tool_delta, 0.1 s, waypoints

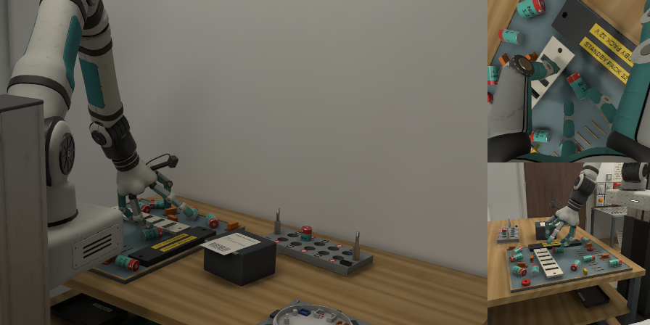R -195 571 1650, 37 88 29, -70 47 -54, 62, tips 0 -39 147, 112 -37 129, 23 31 147, -23 31 147, -110 -36 132. Base. Camera 644, 1 26 97, 100 -4 0

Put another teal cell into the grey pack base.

R500503504500500500500t500500500i500501500m500501500r500500500l497499497 B500500500
